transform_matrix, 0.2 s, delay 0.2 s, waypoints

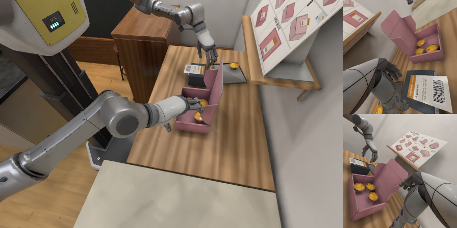R 581 -153 1037, 27 27 -93, 65 66 38, 104, tips 9 -10 133, 25 113 135, 6 113 135, -12 113 131. L 601 308 950, 10 7 -99, -72 69 -3, 67, tips 12 -9 134, 25 -92 136, 7 -92 136, -11 -93 131. Base. Camera 642 -453 1478, -18 56 -81, 96 27 -3
right matrix: -0.712 0.649 0.266 0.581 0.702 0.660 0.267 -0.153 -0.002 0.377 -0.926 1.037; gripper: 0.104; thumb: 0.009 -0.010 0.133; index: 0.025 0.113 0.135; middle: 0.006 0.113 0.135; ring: -0.012 0.113 0.131
left matrix: -0.687 -0.720 0.104 0.601 -0.717 0.694 0.066 0.308 -0.119 -0.029 -0.992 0.950; gripper: 0.067; thumb: 0.012 -0.009 0.134; index: 0.025 -0.092 0.136; middle: 0.007 -0.092 0.136; ring: -0.011 -0.093 0.131
base: 0.000 0.000 0.000

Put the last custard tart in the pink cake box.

right matrix: -0.712 0.650 0.266 0.581 0.702 0.660 0.267 -0.153 -0.002 0.377 -0.926 1.037; index: 0.025 0.112 0.135; middle: 0.007 0.113 0.135
left matrix: -0.593 -0.797 0.114 0.628 -0.793 0.603 0.090 0.356 -0.140 -0.038 -0.989 0.949; index: 0.025 -0.091 0.136; ring: -0.011 -0.092 0.131
